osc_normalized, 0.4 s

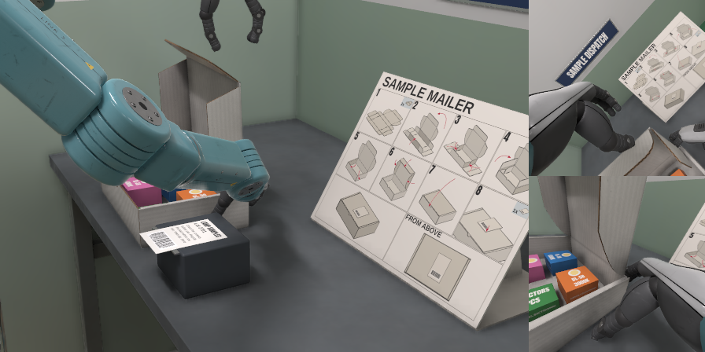R 530 -138 43, -5 55 -83, 95 29 13, 93, tips 15 -8 124, 21 101 125, 4 101 126. L 567 -104 337, 14 -4 -99, -95 29 -15, 51, tips 15 -14 124, 21 -80 125, 5 -80 125. Base. Camera -106 -1061 533, 57 74 -36, 79 -61 0

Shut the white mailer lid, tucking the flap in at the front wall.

[0.000, 0.000, 0.000, 0.000, 0.000, 0.000, -0.95, 0.000, 0.000, 0.000, 0.006, -0.005, -0.001, 0.000, 0.000, 0.000, -0.260, 0.053, -0.166, -0.019, -0.055, 0.000, -0.06, 0.000, 0.000, 0.000, 0.000, 0.000, 0.000, 0.000, 0.000, 0.000, 0.000, 0.000, 0.000]
